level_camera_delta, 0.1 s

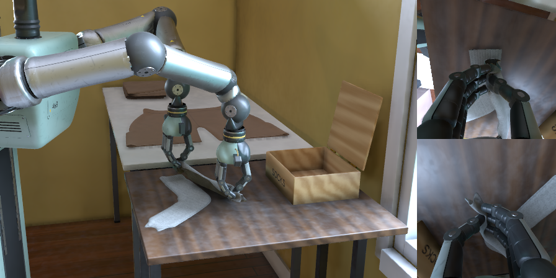R 64 605 1409, -3 100 0, -99 -3 -15, 1, tips 0 -11 145, 23 0 145, 0 8 148, -23 2 146. L -97 603 1641, -2 100 -2, 93 2 36, 1, tips 0 13 146, 23 -2 146, 0 -6 149, -23 -2 145. Base. Camera 677, 0 31 95, 100 0 0

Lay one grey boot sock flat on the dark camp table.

R500500500500500500499t500506497i500500500m500493497r500500500 L499500498500500500499t500492497i500500500m500508497r500500500 B500500500
